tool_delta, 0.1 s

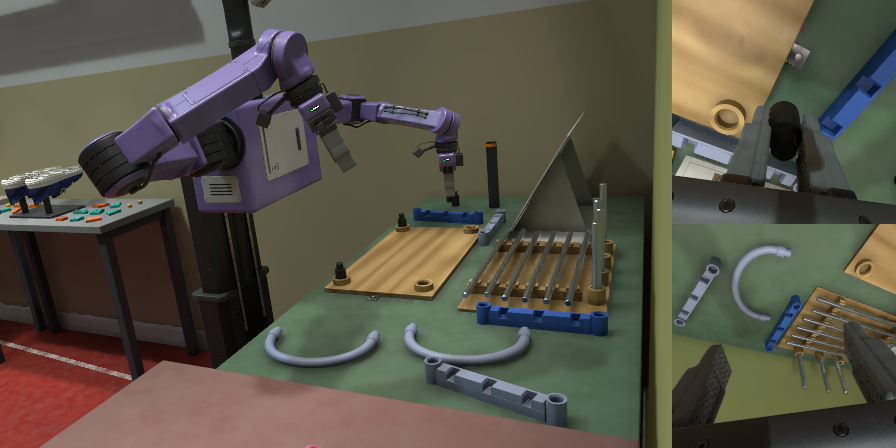R -10 174 1053, 38 92 6, -13 -1 99, 94. L 297 430 1747, 0 100 1, 21 -1 98, 25. Base. Camera 543, -3 27 96, 99 12 0

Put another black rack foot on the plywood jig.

R500500500 L506431493501500500490 B500500500
